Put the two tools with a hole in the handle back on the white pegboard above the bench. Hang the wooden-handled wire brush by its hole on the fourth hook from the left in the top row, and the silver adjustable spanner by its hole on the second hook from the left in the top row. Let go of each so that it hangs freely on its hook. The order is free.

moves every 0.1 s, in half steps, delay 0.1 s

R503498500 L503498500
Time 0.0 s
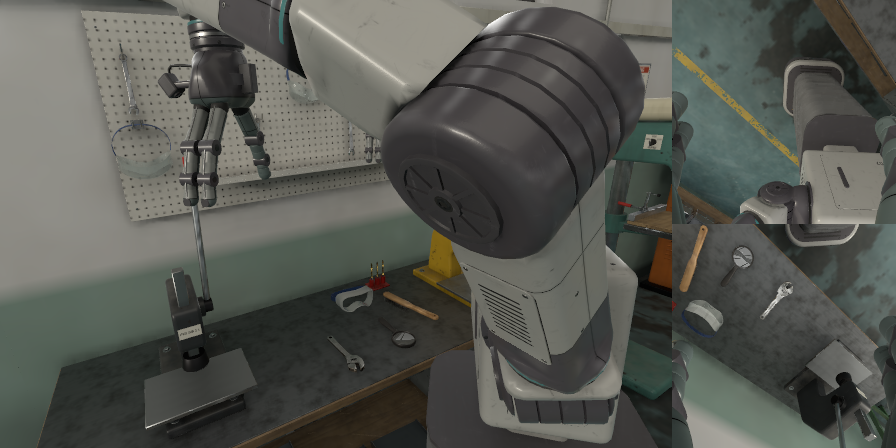C518 R525529479500600500470500405126t500425646i512574647m488574647e609506503 L465521362500600500530500595126t500575645i512426647m488426647e520506299

R505504504500496500500t500506500i500494500m500494500
R507514511500490500500t500512500i500489500m500489500
R513532526498480499500t500511500i500489500m500489500
R519550541497470498500t500509499i500490499m500490499
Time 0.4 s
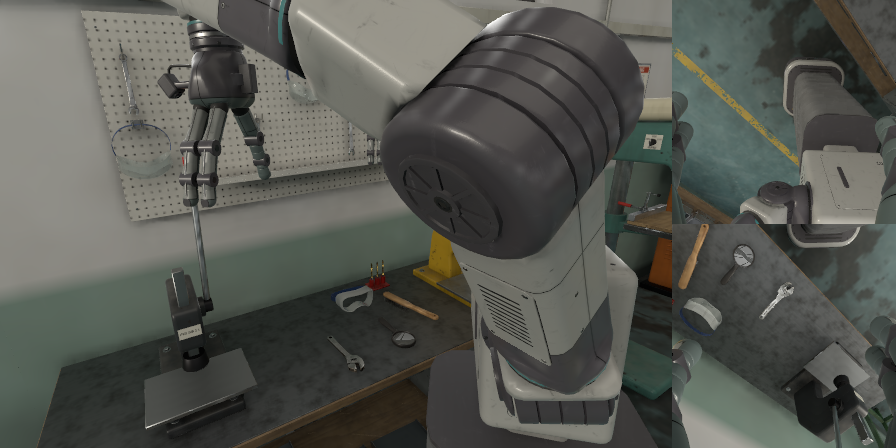C518 R526533481501600500477500403111t500436646i512563647m488563647e610508507 L465521362500600500530500595126t500575645i512426647m488426647e520506300

R525568555494460498500t500507500i500489500m500489500
R529582566494452498500t500506500i500489500m500489500
R530590572494448498500t500506500i500488500m500488500
R530592572492446497500t500506500i500489500m500489500e525582558
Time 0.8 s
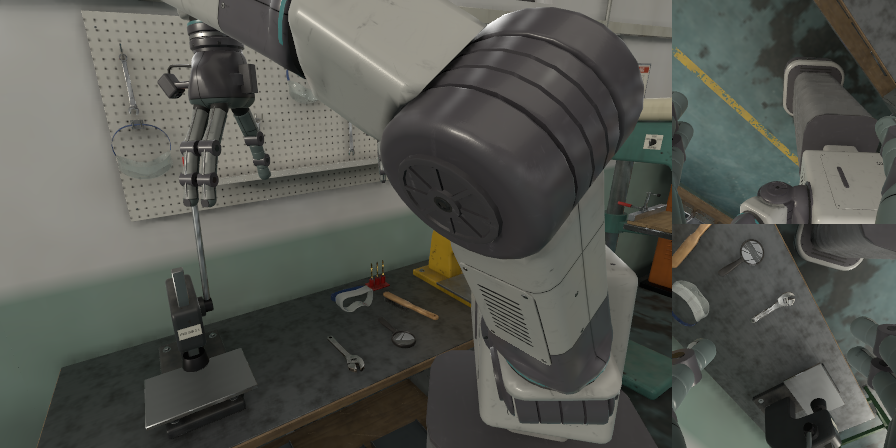C518 R531550495503600496510496401089t500444646i512550647m488550647e614524521 L465521362500600500530500595126t500575645i512426647m488426647e520506300

R529590569491446498500t500507500i500489500m500489500e537564534
R531590568493446499500t500508500i500488500m500488500e544548515
R529588566494448501500t500509500i500488500m500488500e546534503
R529590566493448499500t500509500i500494500m500494500e543520494
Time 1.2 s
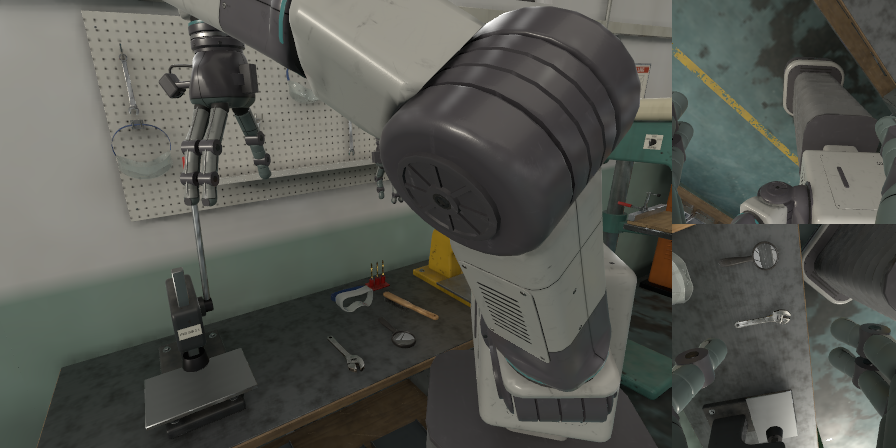C518 R536567508506599491543490410070t500451646i512538647m488538647e621534526 L465521363500600500530500595126t500575645i512426647m488426647e520506300

R529588566493448499500t500509500i500495500m500495500e539512490
R529590569492446501500t500509500i500496500m500496500e532532502
R528590571490448503500t500503500i500499500m500499500e523548513
R528590571490448503500t500508498i500491498m500491498e518546512
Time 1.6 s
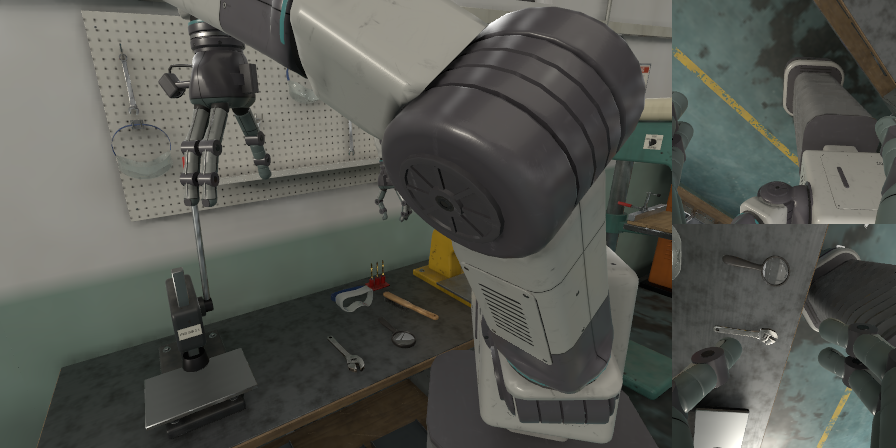C518 R542589524509599487576484437052t500462646i512532647m488532647e630543527 L465521362500600500530500595126t500575645i512426647m488426647e520506300

R529590569490446503500t500503500i500499500m500499500e515532507
R531590568492446504500t500505500
R531590568493446505500t500508499i500496499m500496499
R531592568492446507500t500502500i500501500m500501500
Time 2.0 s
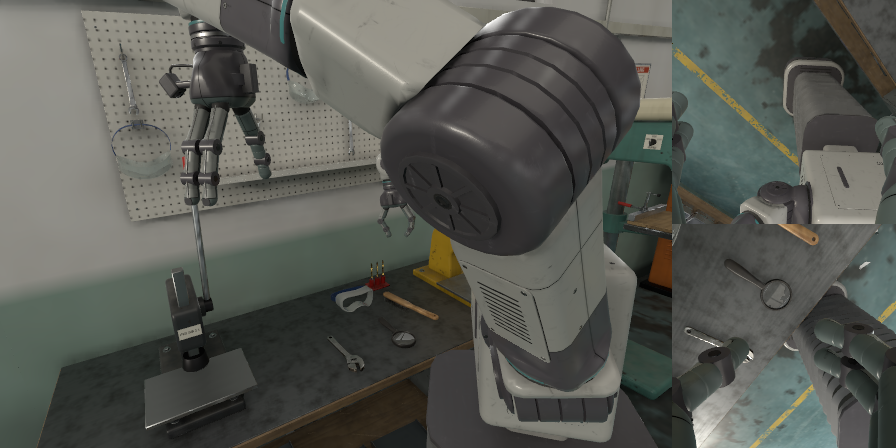C518 R548609540512598484594484472043t500469645i512529646m488529646e633548528 L465521363500600500530500595126t500575645i512426647m488426647e520506300

R529590566494446508500
R529590569495446509500
R528592568495446509500
R527594562495448509500
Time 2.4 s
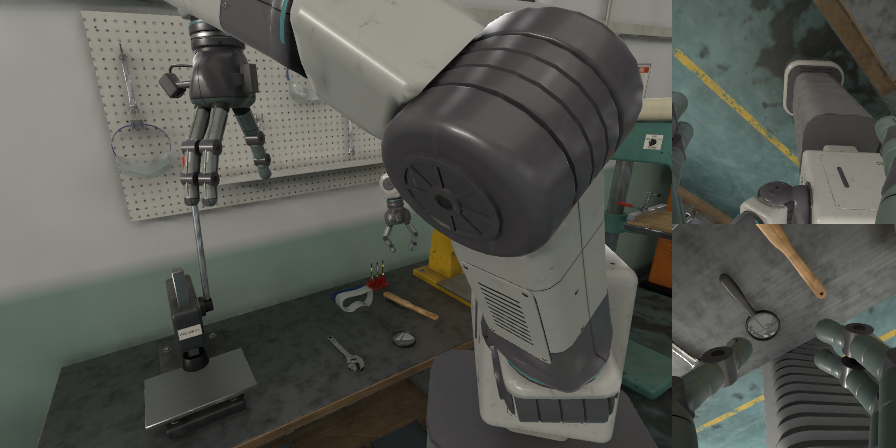C518 R554629555513598483599489511044t500469645i512530646m488530646e632553530 L465521363500600500530500595126t500575645i512426647m488426647e520506300

R523596551495448509500
R517600536495448509500
R511610521495450509500 L502498494
R505614509495458509500
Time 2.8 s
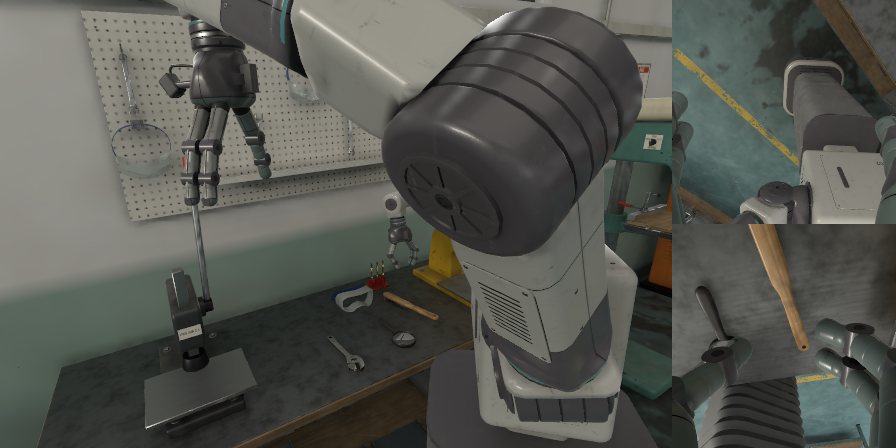C518 R558648563513598483591495542044t500469645i512530646m488530646e629557532 L465521363500600500530500595126t500575645i512426647m488426647e520506300

R503612500497466508500
R501600498499478504500
R501576498500488503500
R501550498
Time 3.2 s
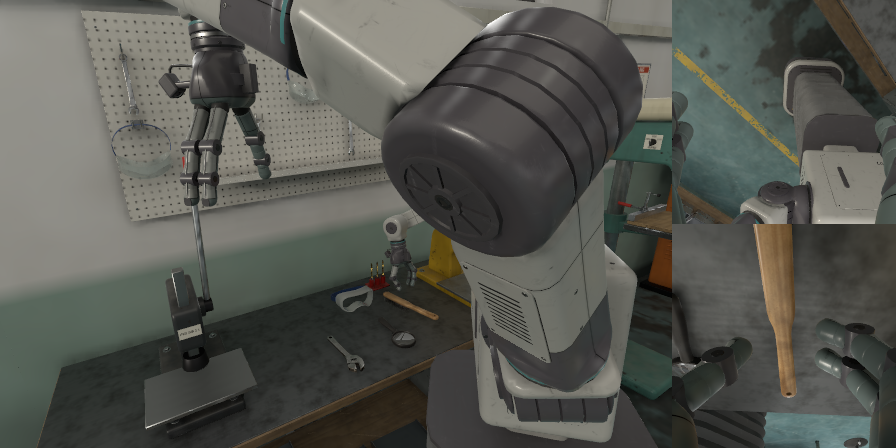C518 R558672564513598483579500561044t500469645i512530646m488530646e623567537 L465521363500600500530500595126t500575645i512426647m488426647e520506299

R502524497
R501506496
hold
hold
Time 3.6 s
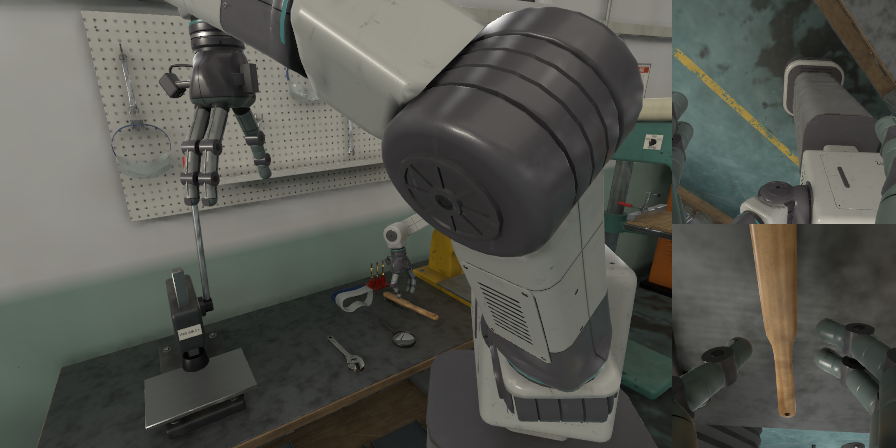C518 R558676564512598484579500561044t500469645i512530646m488530646e622569537 L465521362500600500530500595126t500575645i512426647m488426647e520506299

R501496498
hold
hold
R502492497
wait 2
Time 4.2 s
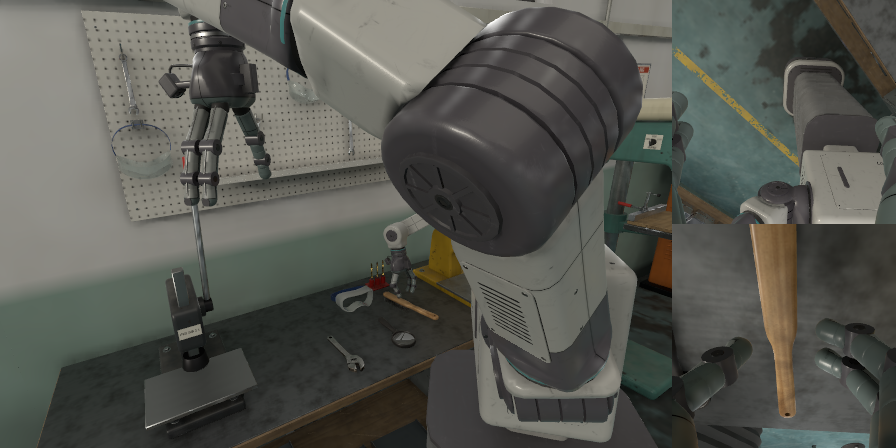C518 R558676564512598484579500561044t500469645i512530646m488530646e622568537 L465521363500600500530500595126t500575645i512426647m488426647e520506299

hold
hold
R500504497
R498514496
R497528498
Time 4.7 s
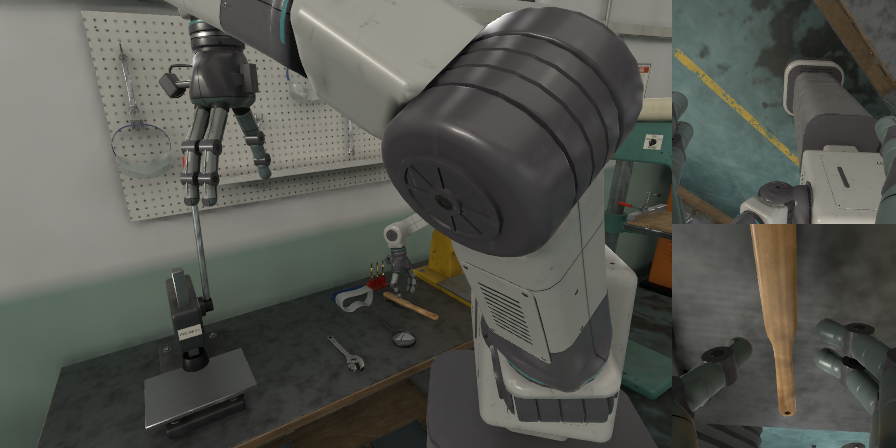C518 R558677564512598484579500561044t500469645i512530646m488530646e621569537 L465521363500600500530500595126t500575645i512426647m488426647e520506299

R497538498501498498500
R500538497
R500532497500500500500
R501520498
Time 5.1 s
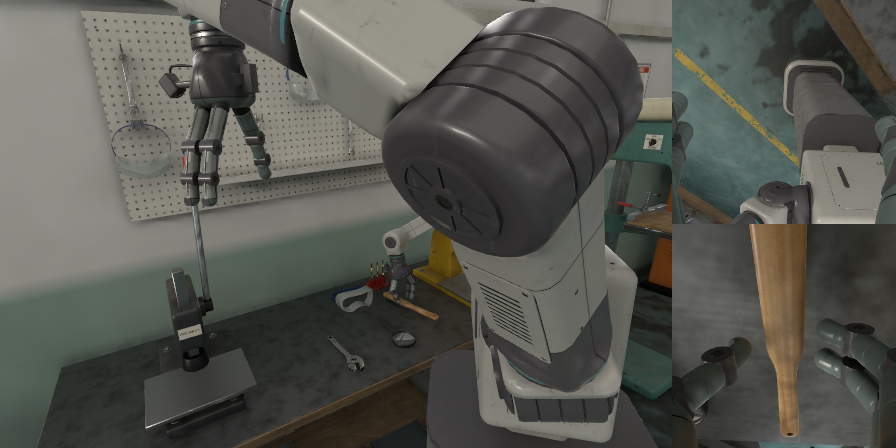C518 R557684563513598484579500562044t500469645i512530646m488530646e619573538 L465521363500600500530500595126t500575645i512426647m488426647e520506299

R502510497
hold
R501498498
Rt500503500i500497500m500497500
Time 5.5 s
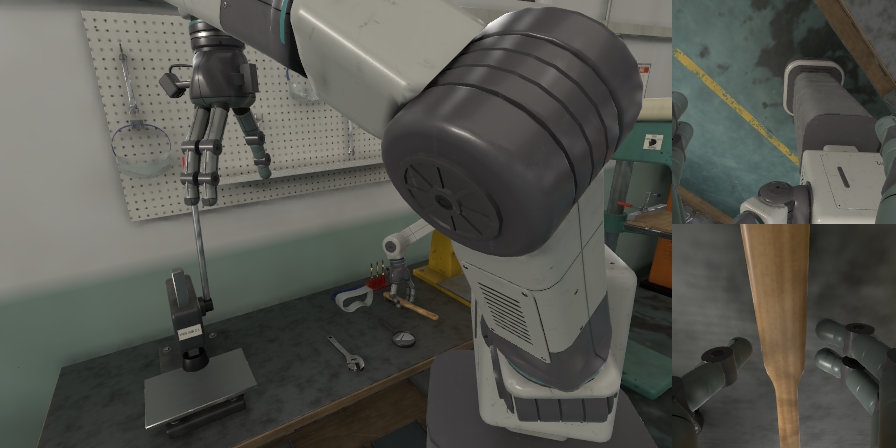C518 R557687564513598484579500562044t500469645i512530646m488530646e618575539 L465521363500600500530500595126t500575645i512426647m488426647e520506299

Rt500505500i500495500m500495500
hold
Rt500505500i500495500m500495500
Rt500505500i500495500m500495500
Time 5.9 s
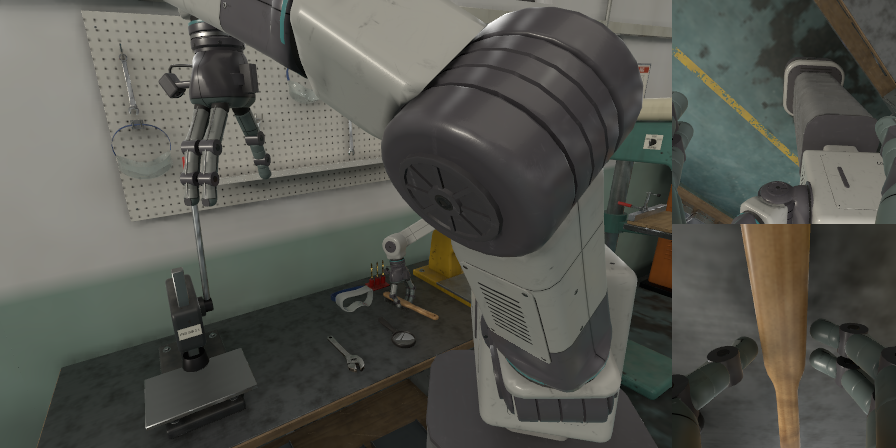C518 R557687564513598484579500562034t500474645i512525646m488525646e618575539 L465521363500600500530500595126t500575645i512426647m488426647e520506299

Rt500505500i500495500m500495500
Rt500505500i500495500m500495500
Rt500501500i500499500m500499500
Rt500511496i500492497m500492497
Rt500522490i500483493m500483493
Rt500530485i500477490m500477490
Ri500478491m500478491
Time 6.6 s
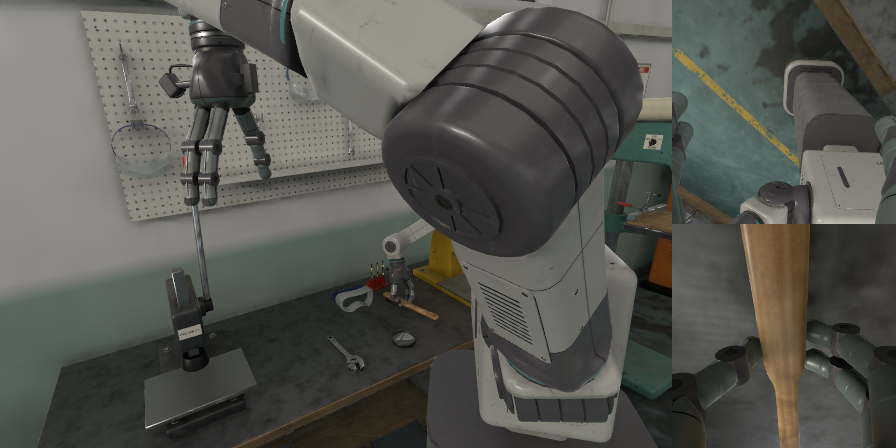C518 R557687564513598484579500562024t500479645i512520646m488520646e618575539 L465521363500600500530500595126t500575645i512426647m488426647e520506299

Ri500478491m500478491
hold
Ri500477491
hold
R501488498e500494500 L504490495e505488504
R501474498e500482500 L504476495e509474505
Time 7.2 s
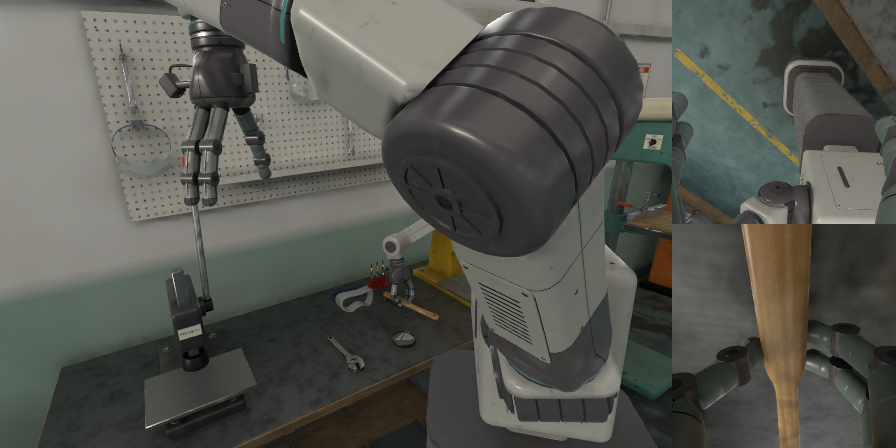C518 R557687564513598484579500562024t500480644i512520646m488520646e618575539 L465521363500600500530500595126t500575645i512426647m488426647e521505300

R501458498e501466498 L505458497e508460503
R502448497e503458500 L505450497e500454503
R501438496e504452498 L504442495e498450506
R500442497e503456500 L501446496e498452506
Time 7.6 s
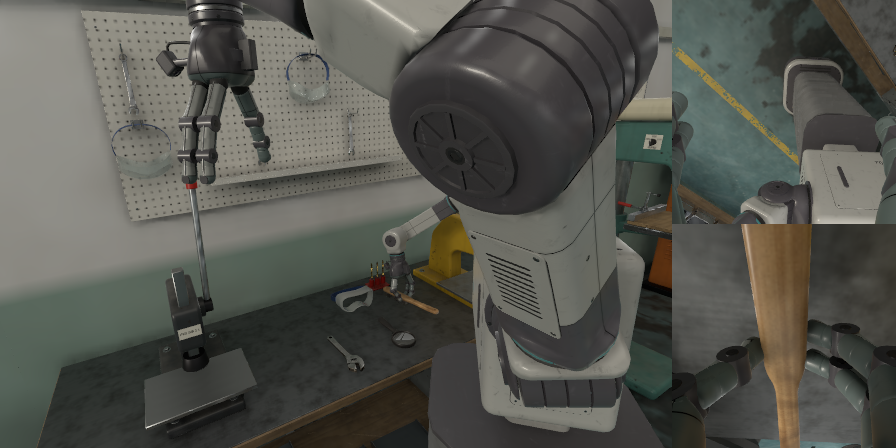C518 R557678564513598484579500562024t500480644i512520646m488520646e619566538 L466512362500600500530500595126t500575645i512426647m488426647e522496300

R500446497e501456498 L498450496e498454506
R500456497e500462500 L500458497e499458502
R502456497e500462500 L500458497e499458502
R501454498e501462498 L501456496e499458502
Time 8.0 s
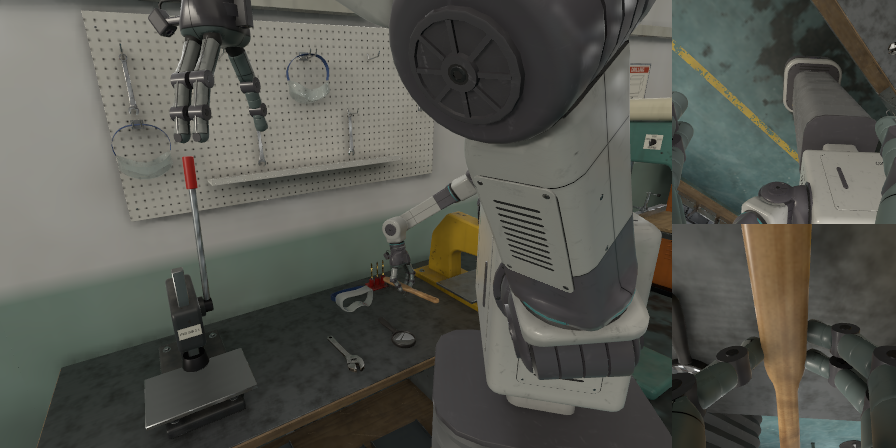C518 R557669564513598484579500562024t500480644i512520646m488520646e619559538 L466503362500600500530500595126t500575645i512426647m488426647e522489301

R502456497e500462500 L501458496e499458502
R501456496e500462500 L501460496e497458500
R502456497e500462500 L501460496e497458500
R501464498e497468500 L501466496e497462498
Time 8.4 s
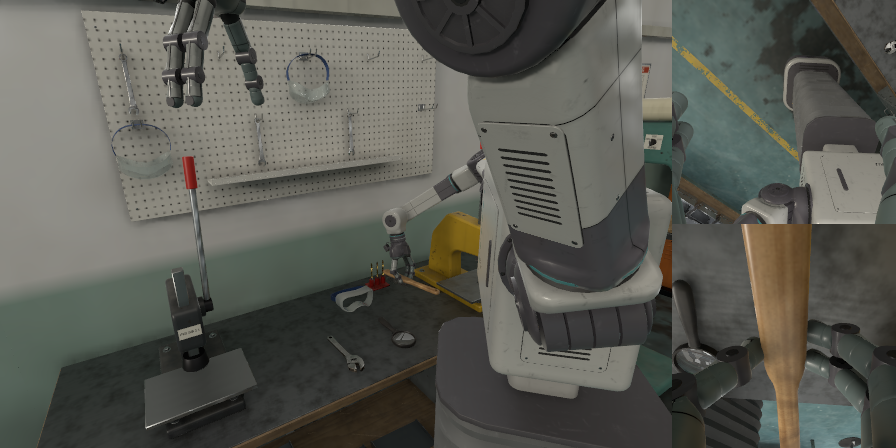C518 R557660563513598484579500562024t500480644i512520646m488520646e620550538 L465494363500600500530500595126t500575645i512426647m488426647e521480301

R501476498e494476501 L500478497e498470496
hold
hold
L504498495
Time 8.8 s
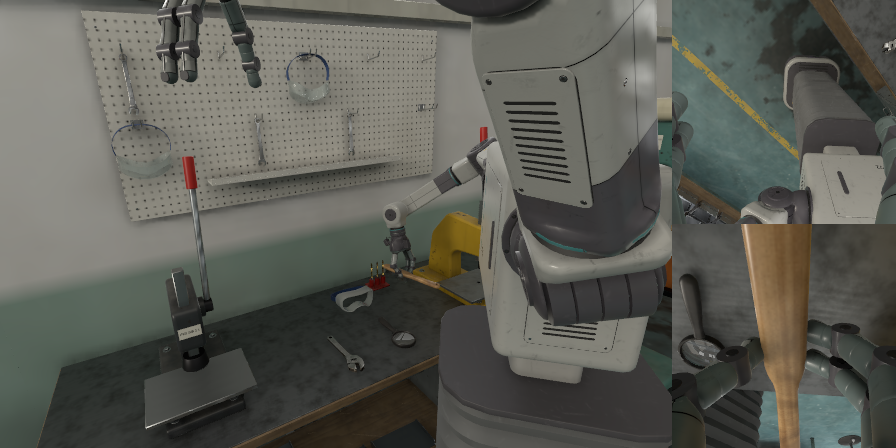C518 R557656564513598484579500562024t500480644i512520646m488520646e619545538 L465489363500600500530500595126t500575645i512426647m488426647e521474300

hold
hold
R501482496503502500500
R501470493506508499500
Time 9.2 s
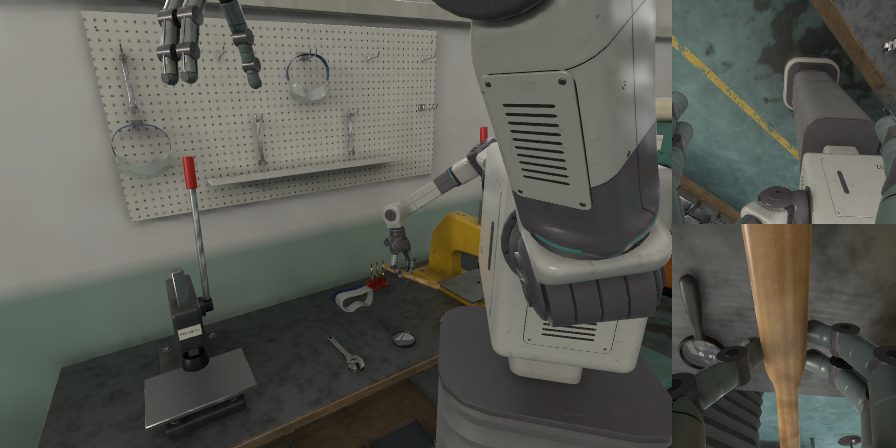C518 R557656564513598484579500561024t500480644i512520646m488520646e619544538 L465490363500600500530500595126t500575645i512426647m488426647e521474300

R499450492508518499500
R499434489513526500500
R497418485520536501500
R498412480524544501500
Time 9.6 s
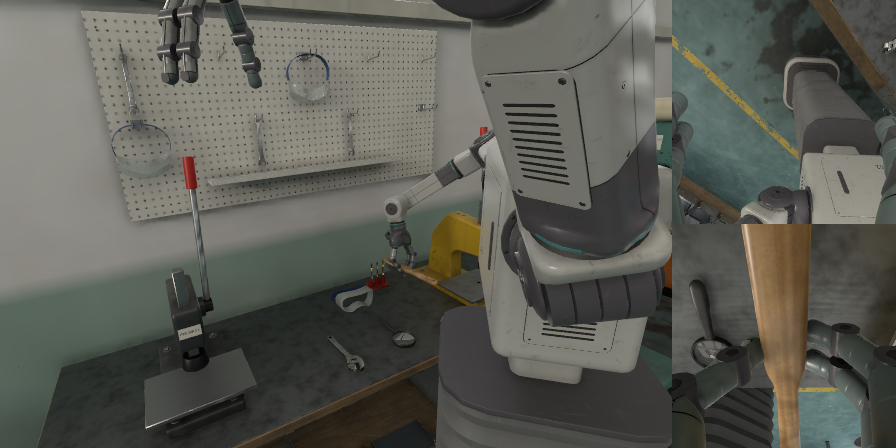C518 R557646562511599490587495549024t500480644i512520646m488520646e622533537 L465489363500600500530500595126t500575645i512426647m488426647e521474300

R496410479524548501500e522426479
R496412479523548503500e521434476
R495414481525548504500e521436473
R496416482525548507500
